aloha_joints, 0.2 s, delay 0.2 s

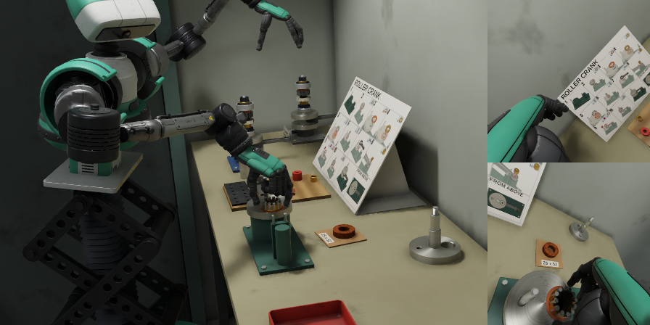R joints 103 72 -105 130 48 -71 79, 468 -232 112, -1 0 -100, 98 -19 -1, 37, tips 15 11 125, 15 82 126, 6 43 74, -10 41 66, -22 39 59. L joints 106 71 -59 111 82 -95 38, 480 294 385, 0 -1 -100, -100 1 0, 96, tips 15 12 123, 21 -106 124, 4 -106 125, -13 -107 122, -28 -104 102. Torso joints 224. Base. Camera 581 -1564 660, -12 94 -32, 99 10 -8
[1.845, 1.234, -1.034, 1.943, 1.439, -1.657, 0.655, 1.00, 0.015, 0.012, 0.123, 0.021, -0.106, 0.124, 0.004, -0.106, 0.125, -0.013, -0.107, 0.122, -0.028, -0.104, 0.102, 1.801, 1.250, -1.835, 2.275, 0.834, -1.235, 1.379, 0.38, 0.015, 0.011, 0.125, 0.015, 0.082, 0.126, 0.006, 0.043, 0.074, -0.010, 0.041, 0.066, -0.022, 0.039, 0.059, 0.224, 0.000, 0.000, 0.000]

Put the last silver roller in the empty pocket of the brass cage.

[1.845, 1.234, -1.034, 1.943, 1.439, -1.657, 0.655, 1.00, 0.015, 0.012, 0.123, 0.021, -0.106, 0.124, 0.004, -0.106, 0.125, -0.013, -0.107, 0.122, -0.028, -0.104, 0.102, 1.791, 1.248, -1.839, 2.273, 0.819, -1.229, 1.390, 0.33, 0.015, 0.016, 0.124, 0.015, 0.078, 0.126, 0.006, 0.043, 0.074, -0.010, 0.041, 0.066, -0.021, 0.039, 0.058, 0.224, 0.000, 0.000, 0.000]
